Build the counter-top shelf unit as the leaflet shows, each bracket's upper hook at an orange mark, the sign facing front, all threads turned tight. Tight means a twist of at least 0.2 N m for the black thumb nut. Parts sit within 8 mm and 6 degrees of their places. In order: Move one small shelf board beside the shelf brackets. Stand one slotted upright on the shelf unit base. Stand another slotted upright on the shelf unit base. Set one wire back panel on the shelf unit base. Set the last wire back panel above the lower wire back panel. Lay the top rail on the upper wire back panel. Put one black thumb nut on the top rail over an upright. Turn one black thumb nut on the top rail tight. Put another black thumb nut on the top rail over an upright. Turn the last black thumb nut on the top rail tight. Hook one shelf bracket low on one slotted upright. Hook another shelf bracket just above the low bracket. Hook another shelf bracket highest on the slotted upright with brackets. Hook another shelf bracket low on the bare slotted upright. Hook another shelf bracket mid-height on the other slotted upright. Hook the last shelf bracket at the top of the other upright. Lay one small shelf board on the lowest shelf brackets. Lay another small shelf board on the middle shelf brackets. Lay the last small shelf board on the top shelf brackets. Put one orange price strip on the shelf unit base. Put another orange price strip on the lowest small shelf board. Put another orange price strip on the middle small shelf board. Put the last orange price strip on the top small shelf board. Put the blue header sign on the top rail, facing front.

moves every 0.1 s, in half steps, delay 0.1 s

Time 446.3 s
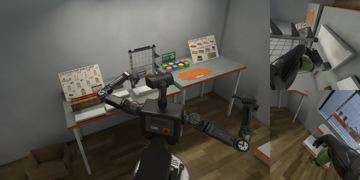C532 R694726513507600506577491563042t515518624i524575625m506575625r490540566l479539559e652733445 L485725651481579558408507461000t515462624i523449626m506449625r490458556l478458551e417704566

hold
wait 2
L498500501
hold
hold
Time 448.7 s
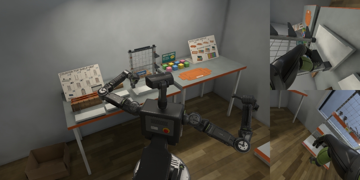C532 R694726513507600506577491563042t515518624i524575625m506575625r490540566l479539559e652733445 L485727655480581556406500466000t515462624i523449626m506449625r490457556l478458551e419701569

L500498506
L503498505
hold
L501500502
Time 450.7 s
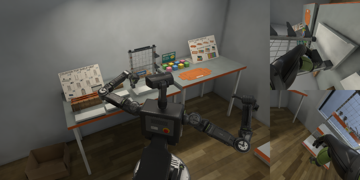C532 R694726513507600506577491563042t515518624i524575625m506575625r490540566l479539559e652733445 L484727657478578559406499466000t515462624i523448626m506449625r490457556l478458551e419702569

L496502499501500502500
L499502502503500503500
L501502504
L501502502502500501500
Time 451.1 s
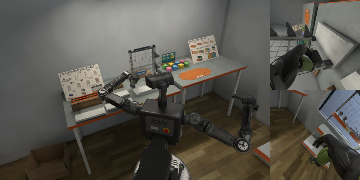C532 R694726513507600506577491563042t515518624i524575625m506575625r490540566l479539559e652733445 L484728657477576561406499467000t515462624i523448626m506449625r490457556l478458551e419702569

hold
hold
hold
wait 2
L499500502498502501500
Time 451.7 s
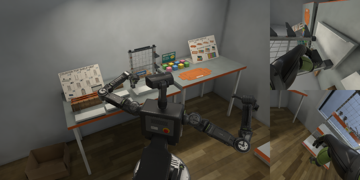C532 R694726513507600506577491563042t515518624i524575625m506575625r490540566l479539559e652733445 L484728657477576561406499467000t515462624i523448626m506449625r490457556l478458551e419702569

L499502504
L498500506
L498500506
L498500506
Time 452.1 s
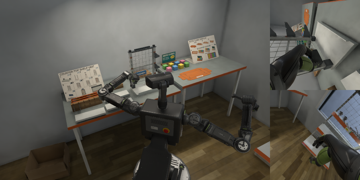C532 R694726513507600506577491563042t515518624i524575625m506575625r490540566l479539559e652733445 L484728658477576561405498467000t515462624i523448626m506449625r490457556l478458551e419702569

L498500506
L498498506
L498500506
L498502506
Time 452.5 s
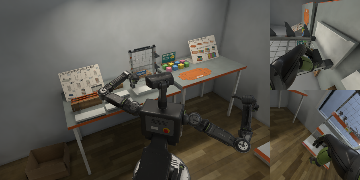C532 R694726513507600506577491563042t515518624i524575625m506575625r490540566l479539559e652733445 L484728658478576561405498467000t516462624i524448626m506449625r490457556l478458551e419702569

L499504504t499489496i499505498
L497508503504500501500
L497510503506498502500
L499512502505498504500
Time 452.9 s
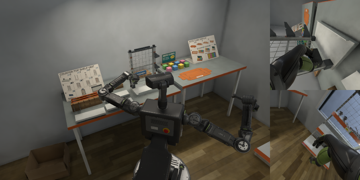C532 R694726513507600506577491563042t515518624i524575625m506575625r490540566l479539559e652733445 L484729658477574563406498467000t516462624i524448626m506449625r490457556l478458551e419703569

L499512502505498504500
L499508502
L499504502
hold
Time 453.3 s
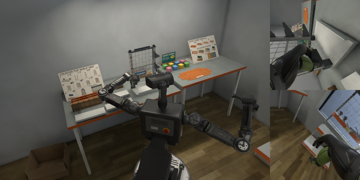C532 R694726513507600506577491563042t515518624i524575625m506575625r490540566l479539559e652733445 L484731658475572564406498466000t515462624i524448626m506449625r490457556l478458551e419703569

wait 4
Lt499494498i499503499m500503498
Lt500499500i500501500m500501500
Lt500502500i500498500m500498500
Lt500504500i500496500m500496500
Lt500509500i501488501m500488500r500501502l500501501
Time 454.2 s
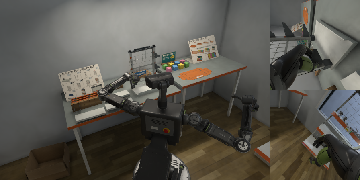C532 R694726513507600506577491563042t515518624i524575625m506575625r490540566l479539559e652733445 L484731658475572564406498466001t515464624i524447626m506448625r490457556l478458551e419703569

L499502502t500511500i500486500m500487500l500502504
Lt500505500i500491499r500502506l501503504
Lr500501504l501502505
Ll501500503
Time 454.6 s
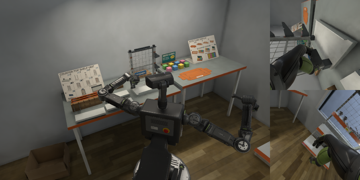C532 R694726513507600506577491563042t515518624i524575625m506575625r490540566l479539559e652733445 L484731658475573564406498466023t515473624i524435625m506435625r490459560l478461554e419703569

Lr500500502l500500503
L501492496r500500502l500500503
L506480485l500500502
L512470474r500500502l500500502
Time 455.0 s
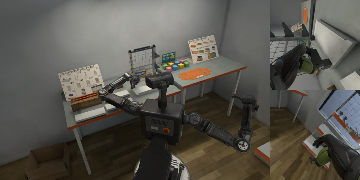C532 R694726513507600506577491563042t515518624i524575625m506575625r490540566l479539559e652733445 L484729656475572564406498466022t515472624i524435625m506434625r490459563l478461559e418703568

L513464468r500500502
L514456465
L516446459r500501501
L501444452r500501501
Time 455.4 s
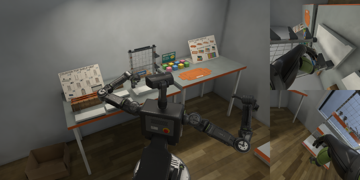C532 R694726513507600506577491563042t515518624i524575625m506575625r490540566l479539559e652733445 L487720648475572564406498466022t515472624i524435625m506434625r490459565l478461560e418702567

L469456447
L436474446
L417490449500498500500
L408502453
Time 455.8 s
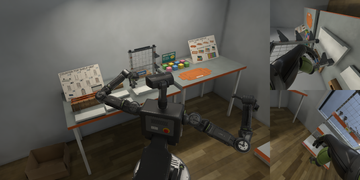C532 R694726513507600506577491563042t515518624i524575625m506575625r490540566l479539559e652733445 L476713637475572565406498466022t515472624i524435625m506434625r490460566l478461560e412709557

L404508456e480574438
L406510456500498500500e486578440
L412514458e493570444
L419516462e498558449
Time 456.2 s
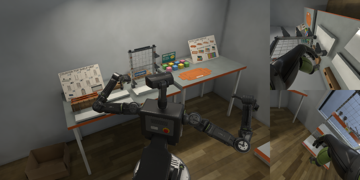C532 R694726513507600506577491563042t515518624i524575625m506575625r490540566l479539559e652733445 L458714628474571565406499465022t515472624i524435625m506434625r490460566l478461560e409725544

L436510471e502542465
L459508482498498499500
L483504493
hold
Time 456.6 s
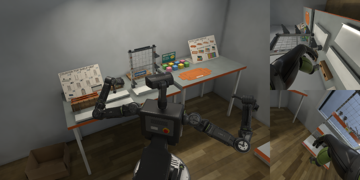C532 R694726513507600506577491563042t515518624i524575625m506575625r490540566l479539559e652733445 L446716622474572565407499464022t515472624i524435625m506434625r490460566l478461560e409732539

hold
hold
L499500502
B501500507
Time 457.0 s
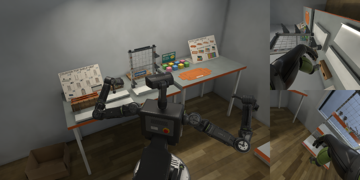C532 R694726513507600506577491563042t515518624i524575625m506575625r490540566l479539559e652733445 L446716622474572564407499464022t515472624i524435625m506434625r490460566l478461560e409731539

B503501519
B504503534
B506504547
B508505558
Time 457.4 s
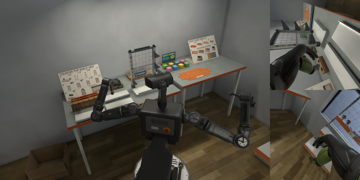C532 R691726529506600506571491570042t515518624i524575625m506575625r490540566l479539559e656733458 L435716615468572562411499455022t515472624i524435625m506434625r490460566l478461560e405731529

B509505565
B509506571
B509506573
B509506572
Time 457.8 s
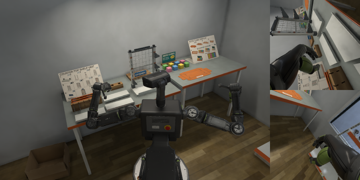C532 R680726566505600507555491583042t515518624i524575625m506575625r490540566l479539559e660733489 L411716597456572554422499438022t515472624i524435625m506434625r490460566l478461560e401731506

B509505567
B508504560
B506504550
B504503537
